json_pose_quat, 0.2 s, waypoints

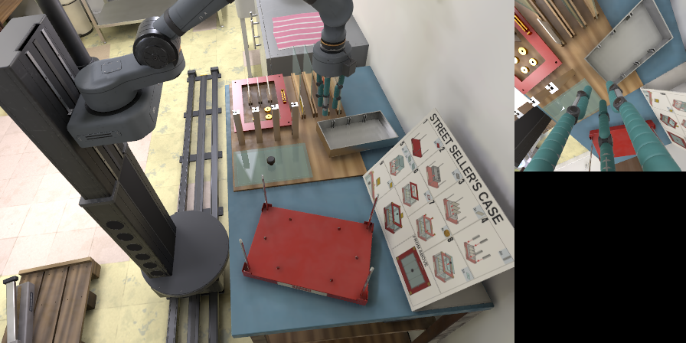R 651 40 189, -1 0 -100, 99 13 -1, 36. Base. Camera 444 -745 875, -3 63 -77, 99 -8 -10
{"arm": {"position": [0.651, 0.040, 0.189], "rotation": [0.006, -0.660, -0.751, 0.003], "gripper": 0.036}, "base": [0.000, 0.000, 0.000]}

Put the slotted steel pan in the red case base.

{"arm": {"position": [0.651, 0.044, 0.135], "rotation": [0.004, -0.659, -0.752, 0.002]}}
